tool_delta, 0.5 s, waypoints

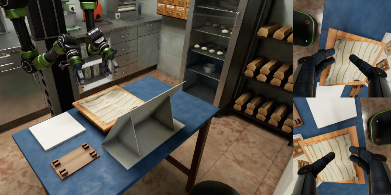R -341 549 968, 13 97 -18, -57 22 79, 32, tips 0 -25 146, 12 24 146, -12 24 146. L -194 549 1118, 18 98 -12, 80 -22 -56, 33, tips 0 25 145, 12 -24 147, -12 -24 146. Base. Camera 731, 2 54 84, 100 -3 0

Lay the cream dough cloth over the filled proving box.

R500494493502500500500t500499500i500501500m500500500 L500506493497500500501t500500500i500500500m500500500 B500500500
